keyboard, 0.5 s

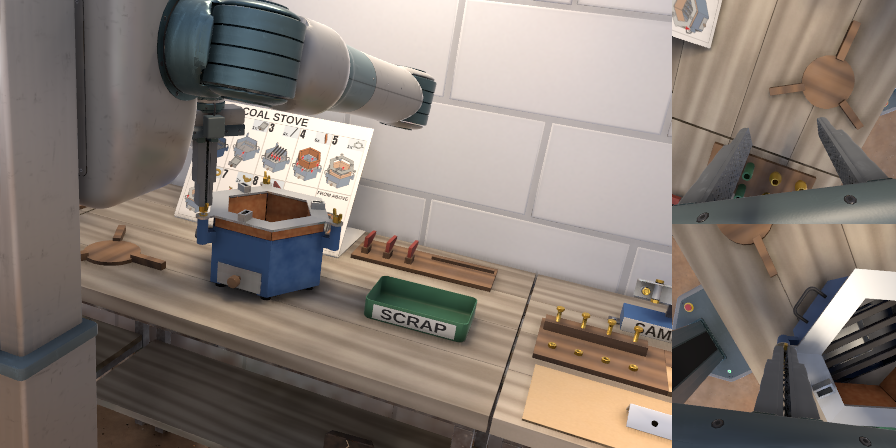R -196 408 1155, 1 100 1, 83 -1 55, 3. L -439 403 1364, 0 100 0, 14 0 -99, 82. Base. Camera 589, 4 35 94, 99 -11 0

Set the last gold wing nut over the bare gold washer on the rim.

R> s1 z36 L> s1
